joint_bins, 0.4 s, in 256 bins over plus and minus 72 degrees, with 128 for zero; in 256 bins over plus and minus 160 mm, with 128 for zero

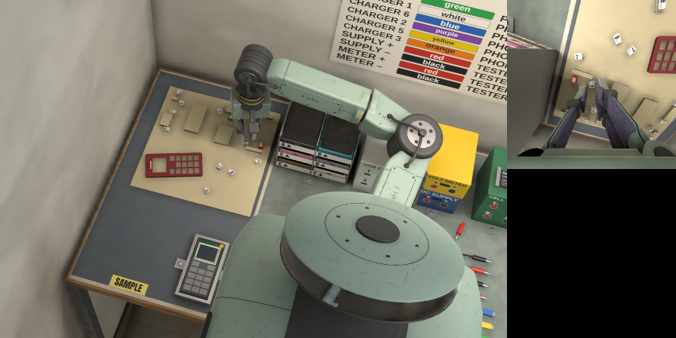R joints 18 97 -81 104 -80 97 -112, 625 278 52, 0 0 -100, -33 94 1, 14. Torso joints 577. Base. Camera -330 93 1525, 50 9 -86, 26 -97 5

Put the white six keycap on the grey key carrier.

128 128 128 128 128 128 128 30 128 128 128 128
